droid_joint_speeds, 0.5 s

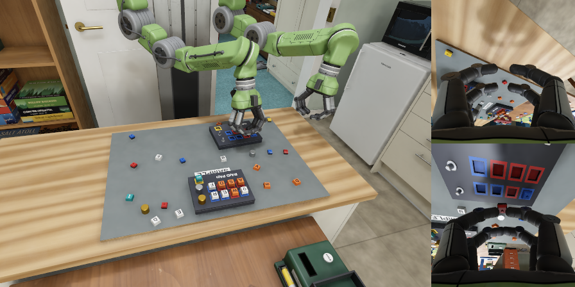R joints -43 7 47 56 135 113 79, 506 151 67, 30 9 -95, -27 96 1, 9, tips 19 -13 131, 18 12 131, -18 6 129, -18 -5 129. L joints 31 -14 82 39 144 136 -45, 483 372 100, 13 -20 -97, 84 54 0, 17, tips 18 17 131, 18 -16 130, -18 -16 130, -18 16 130. Torso joints 731. Base. Camera 1118 -107 546, -76 18 -63, 20 98 4

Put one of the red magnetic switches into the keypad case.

[-0.10, -0.30, 0.09, 0.24, -0.18, 0.13, 0.26, 1.00, -0.002, 0.002, -0.002, 0.000, -0.002, -0.002, 0.000, -0.002, -0.002, 0.000, 0.002, -0.002, 0.00, 0.00, 0.00, 0.00, 0.00, 0.00, 0.00, 0.86, 0.000, 0.000, 0.000, 0.000, 0.000, 0.000, 0.000, 0.000, 0.000, 0.000, 0.000, 0.000, 0.000, 0.000, 0.000, 0.000]
